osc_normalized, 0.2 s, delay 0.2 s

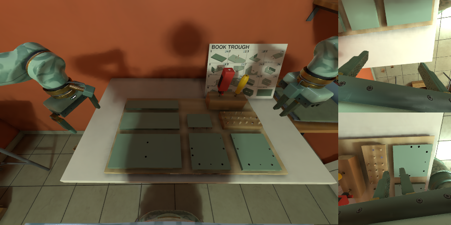R 450 -398 211, 0 0 -100, -98 -19 0, 22. L 436 307 185, 0 -1 -100, -94 34 -1, 110. Base. Head 0 50. Camera 149 0 554, 64 0 -77, 0 -100 0

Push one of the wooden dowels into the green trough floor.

[0.081, 0.200, -0.168, 0.006, -0.004, 0.029, 0.69, 0.000, 0.000, 0.000, 0.000, 0.000, 0.000, -1.00, 0.000, 0.000, 0.000, 0.000, 0.000]
